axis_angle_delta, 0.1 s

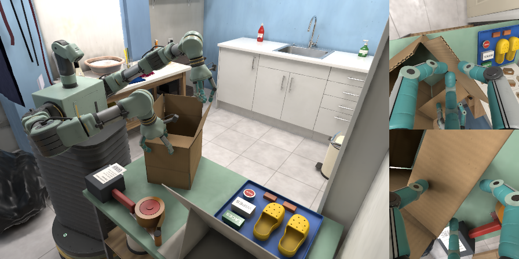R 547 -108 989, 7 38 -92, 11 -92 -37, 90, tips 0 -53 147, 46 26 147, -46 26 147. L 657 115 1114, 30 -5 -95, 95 9 30, 15, tips 0 16 147, 15 -12 143, -5 -10 144. Base. Camera 956 -844 1544, -30 81 -50, 94 35 1

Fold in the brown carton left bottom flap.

right position: 0.0 0.0 0.0; gripper: 9.0; thumb: 0.0 0.0 0.0; index: 0.0 0.0 0.0; middle: 0.1 0.0 0.0
left position: -2.1 1.4 1.3; rotation: 0.44 -0.85 0.29 5.2; gripper: 5.8; thumb: 0.0 2.3 0.0; index: 2.5 -1.2 0.3; middle: -2.7 -1.0 0.2
base: 0.0 0.0 0.0
